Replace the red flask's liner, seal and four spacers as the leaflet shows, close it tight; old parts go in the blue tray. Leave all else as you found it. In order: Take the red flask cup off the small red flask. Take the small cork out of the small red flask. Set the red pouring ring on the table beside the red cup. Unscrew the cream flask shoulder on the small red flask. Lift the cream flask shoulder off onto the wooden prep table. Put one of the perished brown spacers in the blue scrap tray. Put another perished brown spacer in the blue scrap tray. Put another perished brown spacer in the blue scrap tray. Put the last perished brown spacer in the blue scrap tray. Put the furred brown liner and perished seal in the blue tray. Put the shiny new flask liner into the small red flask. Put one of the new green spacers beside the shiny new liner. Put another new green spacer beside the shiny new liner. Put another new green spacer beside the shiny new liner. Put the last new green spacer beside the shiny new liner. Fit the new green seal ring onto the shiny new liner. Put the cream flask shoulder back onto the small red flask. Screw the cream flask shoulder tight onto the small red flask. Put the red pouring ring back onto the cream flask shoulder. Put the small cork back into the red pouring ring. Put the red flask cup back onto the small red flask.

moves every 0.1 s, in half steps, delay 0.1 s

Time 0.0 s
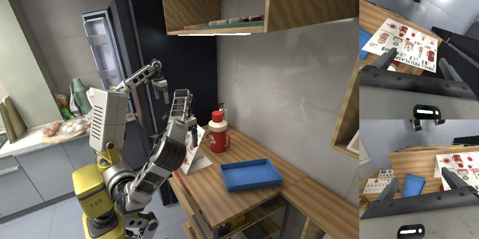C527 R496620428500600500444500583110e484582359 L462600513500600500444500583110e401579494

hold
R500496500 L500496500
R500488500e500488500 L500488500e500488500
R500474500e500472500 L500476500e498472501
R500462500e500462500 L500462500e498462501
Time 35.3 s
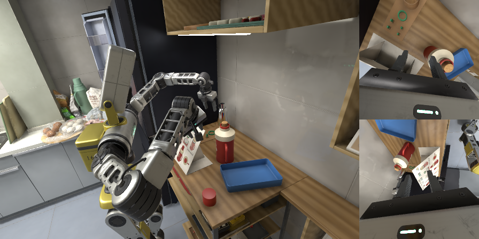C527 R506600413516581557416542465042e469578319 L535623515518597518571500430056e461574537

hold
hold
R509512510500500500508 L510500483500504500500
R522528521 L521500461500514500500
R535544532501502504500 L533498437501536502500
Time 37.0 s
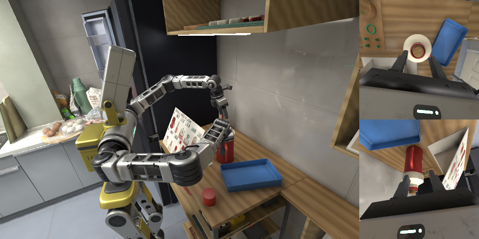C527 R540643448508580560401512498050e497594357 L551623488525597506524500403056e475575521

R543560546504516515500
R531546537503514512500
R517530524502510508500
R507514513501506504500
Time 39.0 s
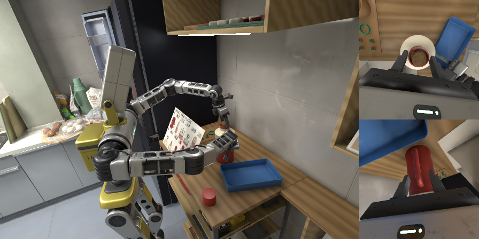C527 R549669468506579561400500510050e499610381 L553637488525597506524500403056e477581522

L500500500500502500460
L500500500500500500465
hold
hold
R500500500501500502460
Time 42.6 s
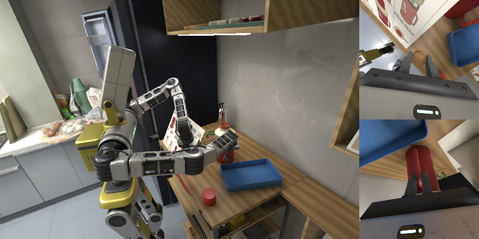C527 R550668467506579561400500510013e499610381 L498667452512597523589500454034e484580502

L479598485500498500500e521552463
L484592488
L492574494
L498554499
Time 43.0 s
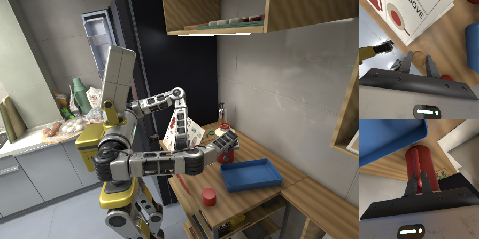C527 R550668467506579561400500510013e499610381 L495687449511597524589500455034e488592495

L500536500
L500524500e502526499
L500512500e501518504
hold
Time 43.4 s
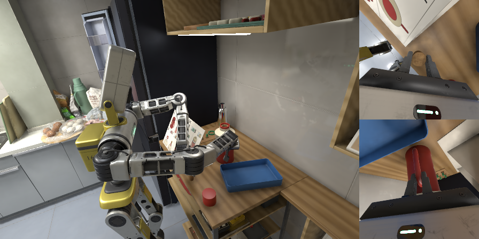C527 R550668467506579561400500510013e499610381 L495693449512597523589500455034e489597494

hold
hold
L500502500500500500518
hold
hold
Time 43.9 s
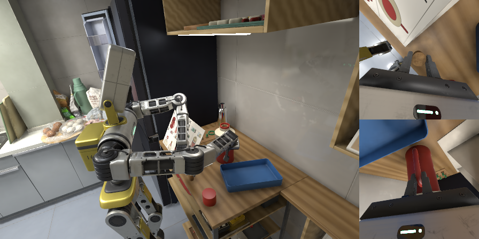C527 R550668467506579561400500510013e499610381 L495693449512597523589500455050e489597494

hold
hold
hold
L499480496
L499458496
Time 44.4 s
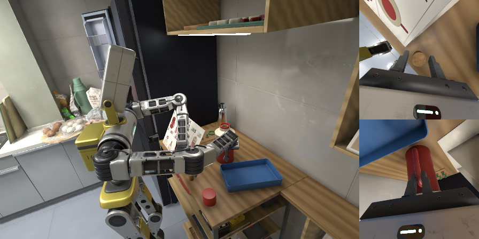C527 R550668467506579561400500510013e499610381 L494692449512597523589500455052e488596494

L499444498498494499500
L502432501493488496524
L513418509490482494500
L522406519490476494500
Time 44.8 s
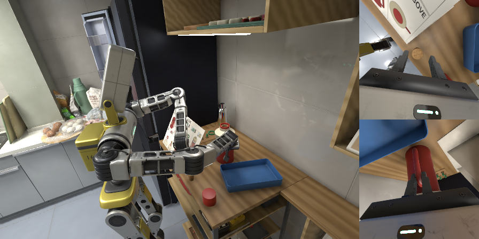C527 R550668467506579561400500510013e499610381 L496677449513597520593495463076e486587501

L528402526488474495500
L533404531488474495500e464448559
L542410534486472495500e461456556
L549414537486470495500
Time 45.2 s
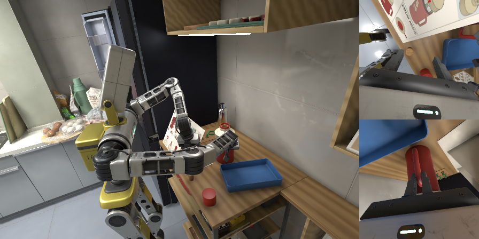C527 R550668467506579561400500510013e499610381 L503655456513598513598489483076e479575514

L554418539484466496500
L558424540482466496500
L564430545482464496500
L571436547482460496500
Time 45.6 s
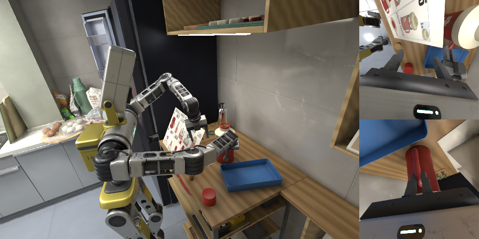C527 R550668467506579561400500510013e499610381 L516638465514599503598486511076e471572524

L575446550481458497500
L580454551479458497500
L583464555479458499500
L585474556478456502500
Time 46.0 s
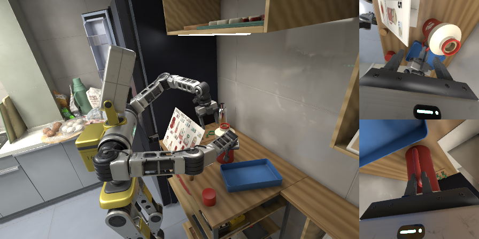C527 R550668467506579561400500510013e499610381 L534627477516598492589489544076e470574527

L583484555478456504500
L576494552480460503500
L556510539486474502500
L533522522496488499500
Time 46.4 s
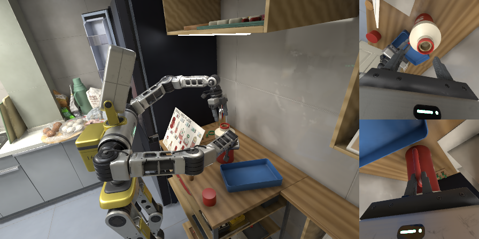C527 R550668467506579561400500510013e499610381 L549626487516597482573500568076e474578525

L515518509
hold
hold
hold
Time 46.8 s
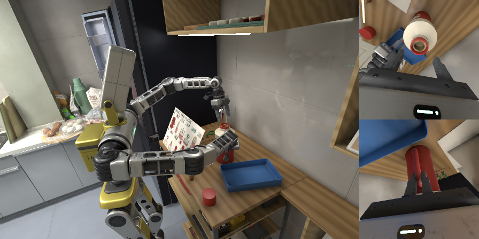C527 R550668467506579561400500510013e499610381 L551628489517597483572500569076e475580524

L499518498
L501538496
L503546495
L505544495498500501500
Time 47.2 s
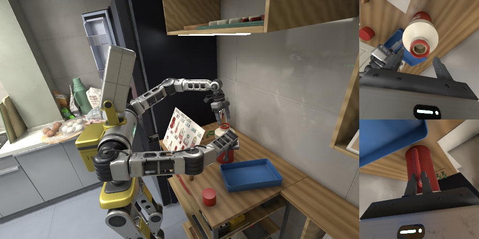C527 R550668467506579561400500510013e499610381 L552635488517597483572500569076e475582524

L503534497
L501524498
hold
L500504500
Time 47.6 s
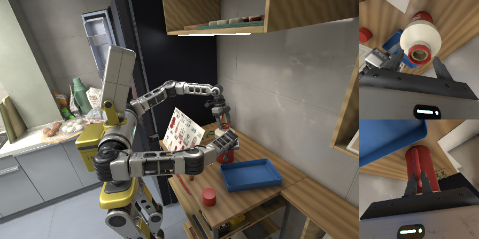C527 R550668467506579561400500510013e499610381 L552641487517597482572500569076e476585525

hold
L500500500500500500460
L500500500500500500460
L500500500500500500460
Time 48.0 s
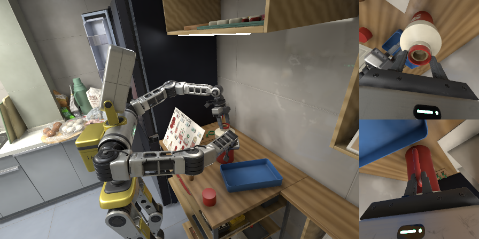C527 R550668467506579561400500510013e499610381 L552641487517597482572500569054e476585525

L500500500500500500490
L500500500500500500490
L500500500500500500490
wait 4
Le498482494
Le497470490
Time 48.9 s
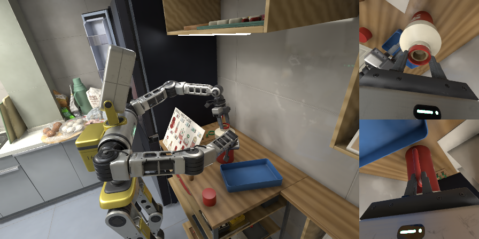C527 R550668467506579561400500510013e499610381 L552641487517597482572500569054e476584524

L499500498e498466486
Le498466484
Le497466482
Le498466478
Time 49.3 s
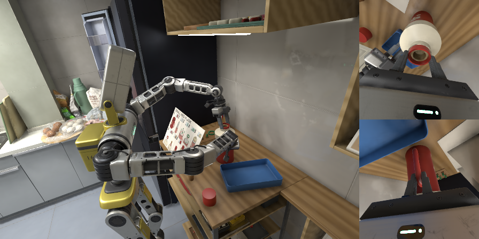C527 R550668467506579561400500510013e499610381 L552641487517597482572500569054e476576521

Le498468478
Le500472475
L500500500e499478480
hold
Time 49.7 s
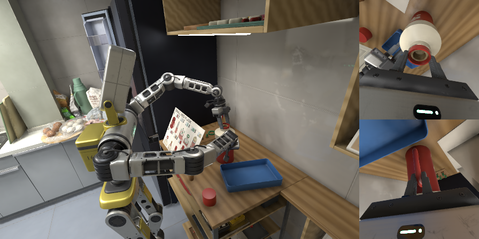C527 R550668467506579561400500510013e499610381 L552641487517597482572500569054e475570516

hold
L500498500
L500486500
L498472501e496500509
L494460502e492500517
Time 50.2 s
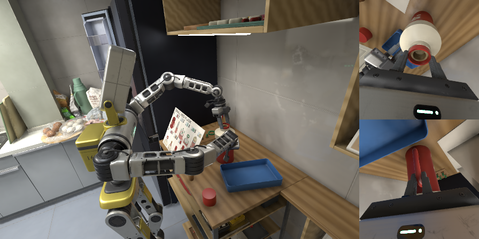C527 R550668467506579561400500510013e499610381 L552639487517597482572500569054e475570516

L488456503500506500500e489496520
L471444501500538500500
L452436500500574500500
L444440498500592500500
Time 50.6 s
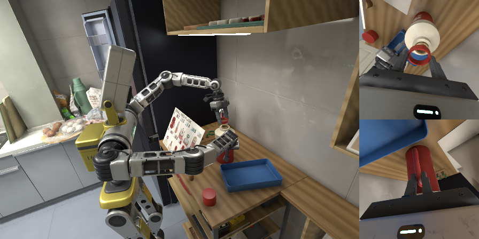C527 R550668467506579561400500510013e499610381 L547627488513597479585500553054e471568522

L441450495501598502500
L442460491501602502500
L443468488500602500500
L446476485500602500500
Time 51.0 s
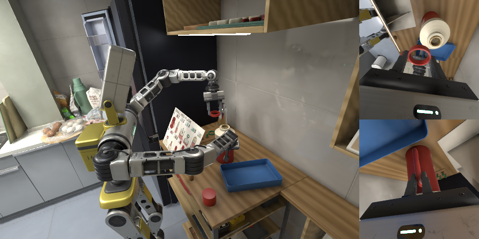C527 R550668467506579561400500510013e499610381 L535617486496597476598500481054e469568524

L448482483500602500500e501490487
L451490478500602500500e502486483
L454496475500602500500
L458504476500600500500
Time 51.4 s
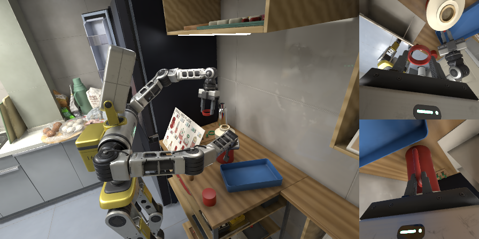C527 R550668467506579561400500510013e499610381 L523613482480597486556499417054e470566521

L462510475502600499500
L468516471502602499500
L471522468501602502500
L474528465501600502500e513504480
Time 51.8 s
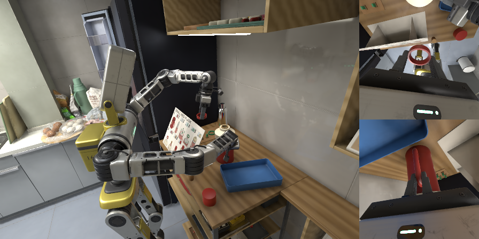C527 R550668467506579561400500510013e499610381 L515616476477597505482500402054e472567518

L480532462498600501500e512504482
L485538460498600501500e516510481
L489544457500600500500e518514481
L492552455500600500500e519518478
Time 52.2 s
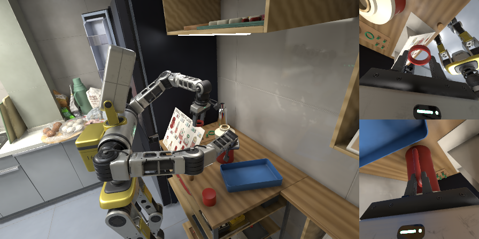C527 R550668467506579561400500510013e499610381 L511624468486597520418500442054e476569514

L496556453498600501500
L500564452498600501500
L504568451500600500500
L507574448500598500500
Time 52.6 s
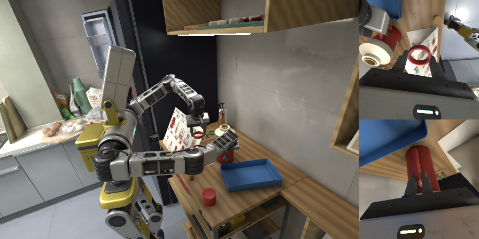C527 R550668467506579561400500510013e499610381 L510637457504597524401500516054e481576509

L509582448500598500500
L511588447498598501500
L513592449498594501500
L515596455499588498500
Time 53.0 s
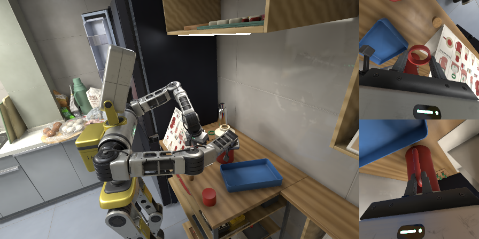C527 R550668467506579561400500510013e499610381 L513656445519597515439500579054e485587505

L516598459499584498500
L515600465500578500500
L515602471500570500500
L511598478498560501500
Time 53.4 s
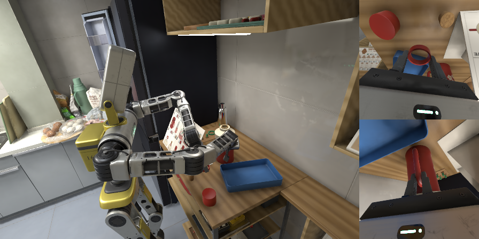C527 R550668467506579561400500510013e499610381 L516678437524597501497500600054e488600501

L507590488498550499500
L503574495499530498500
L502554499500512500500
L501536502
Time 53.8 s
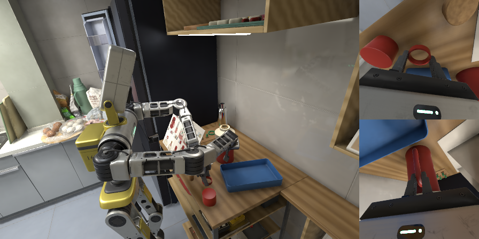C527 R550668467506579561400500510013e499610381 L517696434523597493528500596054e487610499

L501526502
L501514502
hold
hold
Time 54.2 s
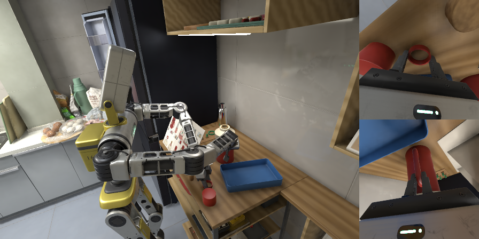C527 R550668467506579561400500510013e499610381 L517701434523597493528500596054e487612499

L500500500500500500518
hold
hold
hold
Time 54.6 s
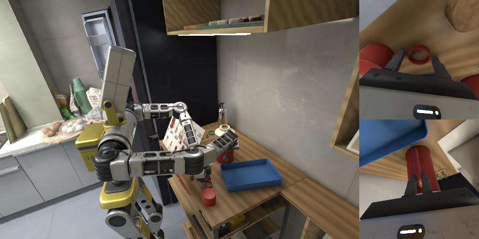C527 R550668467506579561400500510013e499610381 L517701434523597493528500596072e487612499

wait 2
L498480501
L494460502500500500508
L493442506
L492428510
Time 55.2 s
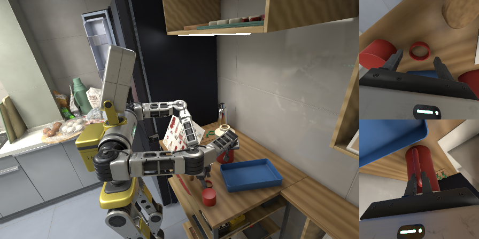C527 R550668467506579561400500510013e499610381 L516693435523597493528500596080e487607501

L493412519
L490404525
L491400529
L496398532e479434539
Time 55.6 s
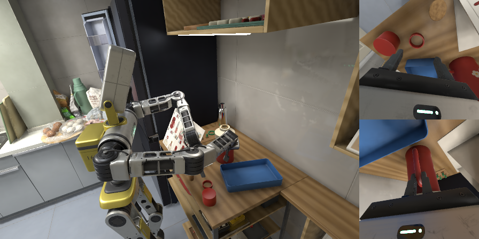C527 R550668467506579561400500510013e499610381 L514672440524597493528500596080e485594510

L499398535
L503400536
L506402538
L510402539501498502500
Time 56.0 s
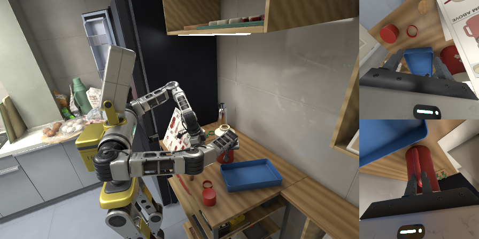C527 R550668467506579561400500510013e499610381 L514650448523597492528501596080e479582519

L517404541501494504500
L522406544501492504500
L529410546499492504500
L538414548500490506500e483472507
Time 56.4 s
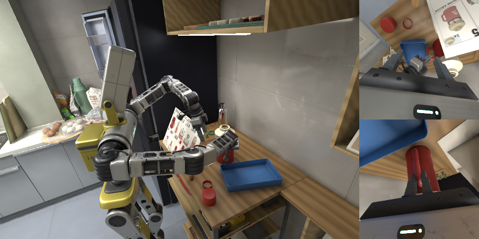C527 R550668467506579561400500510013e499610381 L519628457521598493523502597080e473575524

L548422549500488508500e490472494
L559434552500484508500
L571456556501480510500
L579480558501478512500
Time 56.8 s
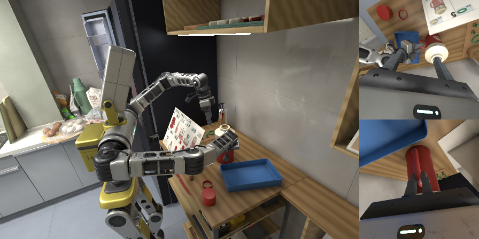C527 R550668467506579561400500510013e499610381 L532614469515599495511503599080e473571521

L581512557501476512500
L575538557503474512500
L561560556503474512500
L545570552503476510500
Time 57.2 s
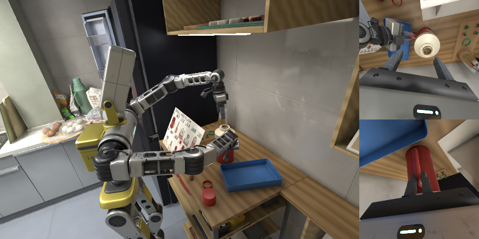C527 R550668467506579561400500510013e499610381 L548620481505600497492503600080e480577512

L528562542504480507500
L512546528504484507500
L504524514503490503500
hold
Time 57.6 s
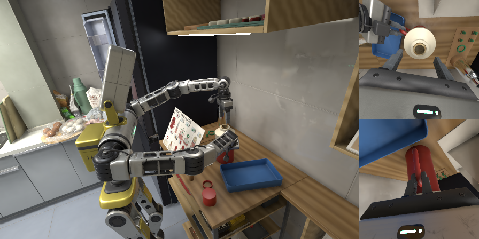C527 R550668467506579561400500510013e499610381 L551630488500600500480500598080e483583509

hold
hold
L500514500
L500530500
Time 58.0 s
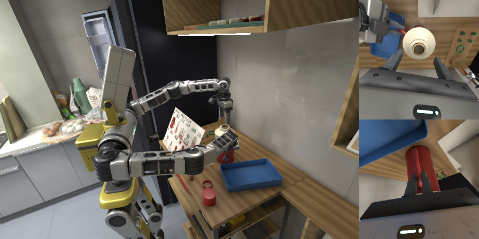C527 R550668467506579561400500510013e499610381 L551631488500600500480500598080e483583510

L500542500
L499546498
L499542498
L500536500
